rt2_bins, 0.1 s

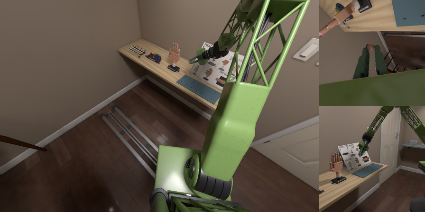R 856 50 204, 27 72 -64, -59 -40 -70, 16. Base. Camera 12 203 725, 57 7 -82, 12 -99 0

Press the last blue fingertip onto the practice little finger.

0 130 131 134 123 118 137 255 128 128 128
